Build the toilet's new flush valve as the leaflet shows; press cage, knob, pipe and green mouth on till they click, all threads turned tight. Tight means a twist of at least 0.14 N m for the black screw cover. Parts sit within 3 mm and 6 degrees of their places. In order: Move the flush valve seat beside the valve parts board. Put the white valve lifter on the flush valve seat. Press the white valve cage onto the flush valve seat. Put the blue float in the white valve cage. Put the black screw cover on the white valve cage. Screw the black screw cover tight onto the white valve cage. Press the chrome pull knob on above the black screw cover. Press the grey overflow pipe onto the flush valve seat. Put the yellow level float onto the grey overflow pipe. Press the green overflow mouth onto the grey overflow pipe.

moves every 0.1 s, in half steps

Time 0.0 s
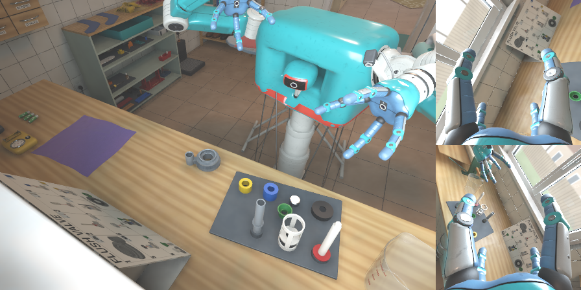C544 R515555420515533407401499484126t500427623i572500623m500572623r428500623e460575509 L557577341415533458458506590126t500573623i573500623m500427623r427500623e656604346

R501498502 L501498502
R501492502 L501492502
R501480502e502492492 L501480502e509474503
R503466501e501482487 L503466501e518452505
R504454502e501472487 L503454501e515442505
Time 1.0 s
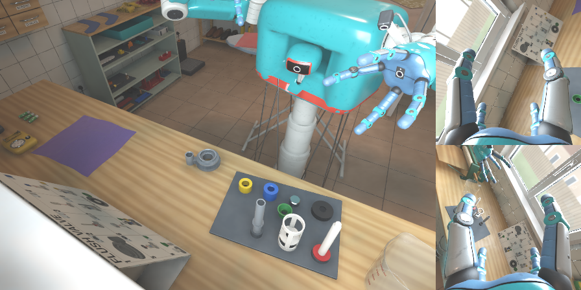C544 R515538420515534407401500484126t500427623i572500623m500572623r428500623e461563505 L557559341415533458458506590126t500573623i573500623m500427623r427500623e659584347

R503452501e501462494 L501452502e507448503
R501456502e501466494 L501456502e507452503
R501462502e500472493 L501462502e507458503
R501470502e499476496 L500470500e508464505
R503484501e499490496 L500484500e509478503
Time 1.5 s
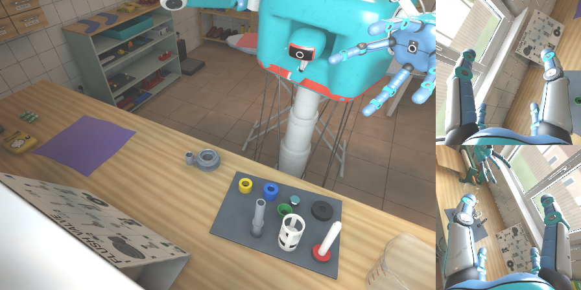C544 R514529420514533407401500484126t500427623i572500623m500572623r428500623e461554504 L557550341415533458458506590126t500573623i573500623m500427623r427500623e661571347

Re499504496
hold
R500494500
hold
R501498502t500502500i498500500m500498500r502500500 L503498501t500497500i497500500m500503500r503500500
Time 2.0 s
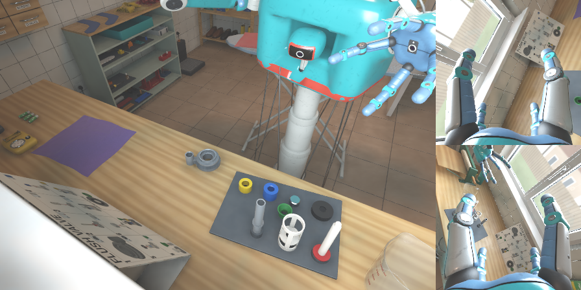C544 R515528420515533407401500484126t500427623i572500623m500572623r428500623e461554503 L557550341415533458458506590126t500573623i573500623m500427623r427500623e662570348

R492516491505500504500t500510500i495500500m500495500r505500500 L498522489499498491500t500489500i489500500m500511500r511500500
R481542479510500508500t500505500 L494556476497496478500t500488500i488500500m500512500r512500500
R474560467512498511500t500503500i496500500m500496500r504500500 L493582464496496469500t500490500i489500500m500511500r511500500
R470570465516498513500t500502500i496500500m500496500r504500500 L494596461496496464500t500493500i489500500m500511500r511500500
R468580466517498515500i496500500m500496500r504500500 L498606461497496459500t500494500i489500500m500511500r511500500
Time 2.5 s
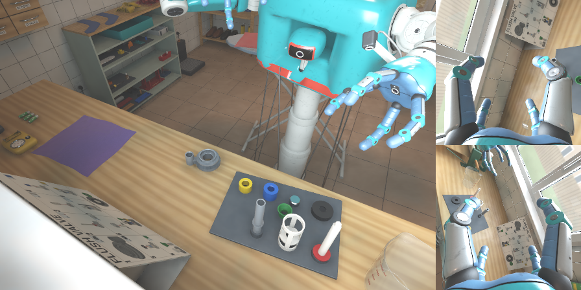C544 R509541414512543411402493483118t500434624i566500624m500566624r434500624e461560502 L556567334425549455458517589103t500559624i558500624m500442624r442500624e661570347

R467590467517498515500 L503614465498498456500t500495500i489500500m500511500r511500500
R467598467520498516500t500504501i492500501m500492501r508500501 L509614473500500457500t500495500i489500500m500511500r511500500
R466608470523498516500t500499500i500500499m500500499r500500499 L514612477500500457500t500493500i489500500m500511500r511500500
R468612476521496517500t500505501i490500501m500490501r510500501 L518604484502500458500t500492500i490500500m500510500r510500500
R468616480521496517500t500499499i503500499m500503499r497500499e503534501 L521596489503500460500t500491500i495500500m500505500r505500500
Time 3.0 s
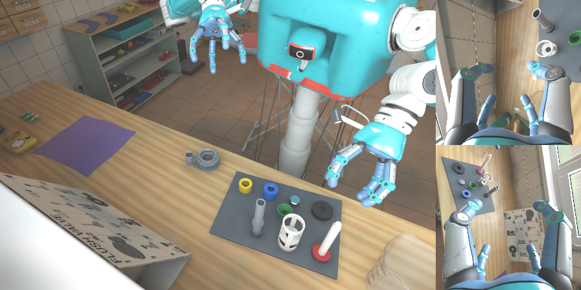C544 R499570405507561421404482478108t500438624i560500624m500560624r440500624e462570502 L559600327451574455468533589077t500549624i542500624m500458624r458500624e656574345

R468618487523496516500e502532503 L521580496501500466500t500492500i496500500m500504500r504500500
R471620492523494516500t500498499e506536498 L521566499502502470500
R476620499524494515500e506534498 L514540500501502480500t500495499i487500498m500513498r512500498
R476618504524494515500e506532498 L507514500t500498500i499500500m500501500r501500500
R479610509523494514500e506528498 Lt500497500
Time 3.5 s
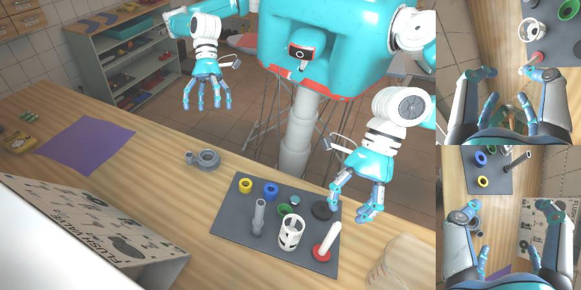C544 R491604404501577437409475468111t500438623i562500623m500562623r438500623e463579502 L563615326468584456478539590059t500540623i533500623m500467623r467500623e652578345

R483604514522494512500
R485596517520492513500 Li503500500m500497500
R486590519520492513500
R487580520519494511500
R489572524520494509500
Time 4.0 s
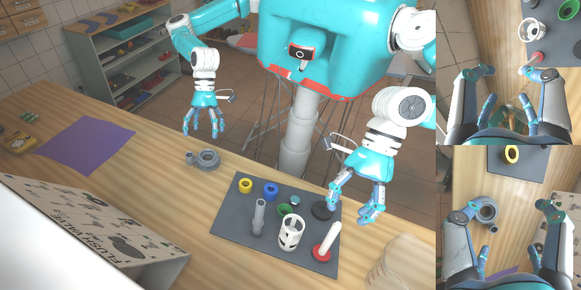C544 R486633409495589455415473455111t500438623i563500623m500563623r438500623e465586501 L563615326468584456478539590062t500538623i538500623m500462623r463500624e652578345

R491562523517494508500
R491552520514496507500
R495532515510498505500
R500512507
hold
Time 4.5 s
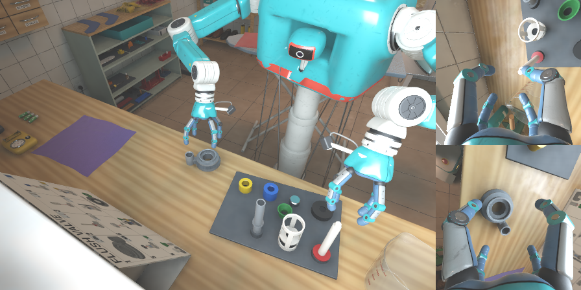C544 R485643413492593463417474450111t500438623i563500623m500563623r437500623e466589501 L563615326468584456478539590062t500538623i538500623m500462623r463500624e652578345

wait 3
R503494501 L501496502
L502494503
R503494501
hold
hold
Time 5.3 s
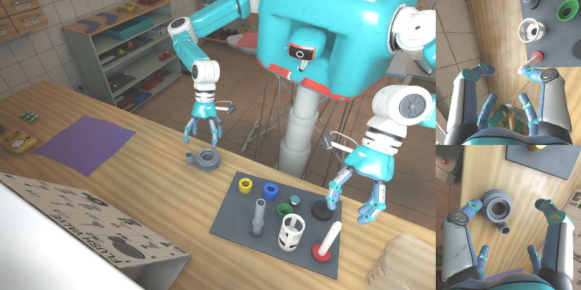C544 R485643413492593463417474450111t500438623i563500623m500563623r437500623e466589500 L563615326468584456478538590062t500538623i538500623m500462623r463500624e652577345

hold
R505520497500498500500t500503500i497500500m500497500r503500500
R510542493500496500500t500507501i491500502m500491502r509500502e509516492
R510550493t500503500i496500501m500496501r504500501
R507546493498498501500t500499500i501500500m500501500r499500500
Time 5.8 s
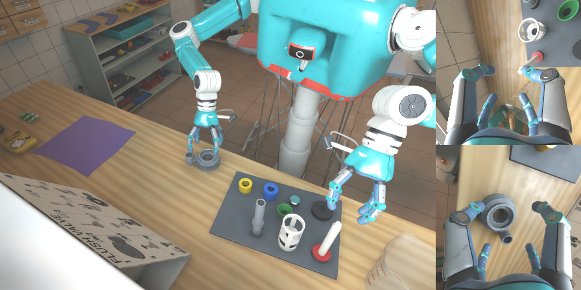C544 R487652411493593463418474449102t500442624i557500624m500557624r443500624e468592499 L563615326468584456478538590062t500538623i538500623m500462623r463500624e652577345

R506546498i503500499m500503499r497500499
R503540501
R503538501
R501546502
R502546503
